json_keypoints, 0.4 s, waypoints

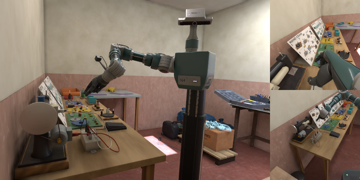R 532 -384 1068, 58 -29 -76, -45 -89 0, 37, tips 15 11 124, 15 83 125, 6 43 74, -10 41 66, -22 40 59. Base. Camera 1064 392 1203, -77 -63 -12, -64 77 4
{"arm": {"points": [463.1, -349.3, 1160.1, 545.2, -358.2, 1068.5, 519.6, -409.3, 1068.3], "thumb": [14.9, 10.9, 124.4], "index": [15.1, 82.7, 125.3], "middle": [5.9, 43.4, 73.8], "ring": [-9.7, 40.6, 65.6], "little": [-21.5, 39.6, 59.1]}, "base": [0.0, 0.0, 0.000]}

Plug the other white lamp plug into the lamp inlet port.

{"arm": {"points": [461.7, -350.5, 1160.5, 543.6, -359.8, 1068.8, 518.3, -410.2, 1068.7], "thumb": [14.8, 11.0, 124.4], "index": [15.1, 82.9, 125.3], "middle": [6.2, 43.5, 73.7], "little": [-21.3, 39.5, 58.8]}, "base": [-0.2, -0.3, 0.000]}
